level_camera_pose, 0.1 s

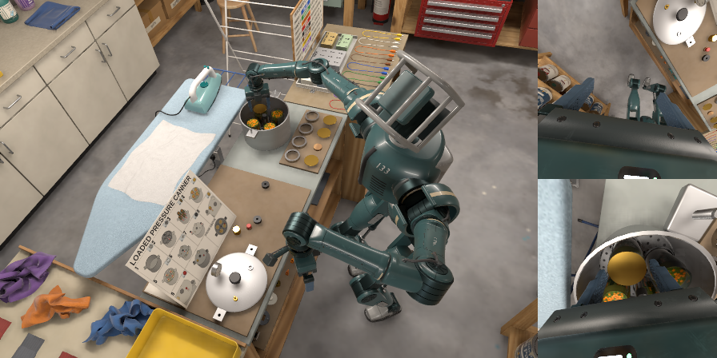R -182 1283 1407, 0 100 0, 99 0 13, 74. L -15 986 444, 0 100 0, -23 0 97, 110. Base. Camera 1409, -9 79 60, 99 11 0
R454821602500600500599500513074 L496747361500600500477500597110 B500500500

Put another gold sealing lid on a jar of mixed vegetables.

R454819602
